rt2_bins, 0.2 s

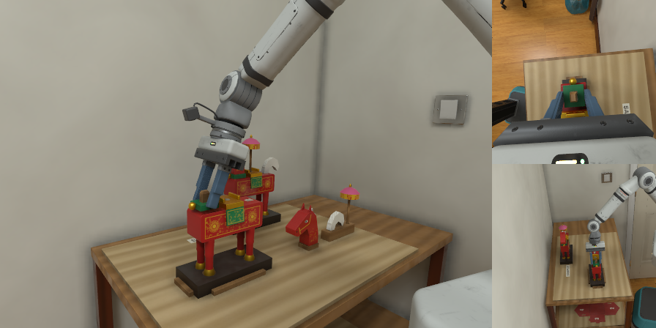R 493 360 1003, -11 35 -93, 96 28 0, 39. Camera -80 515 1177, 91 -38 -17, -38 -92 2

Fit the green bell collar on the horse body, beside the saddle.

0 128 128 126 128 128 128 168
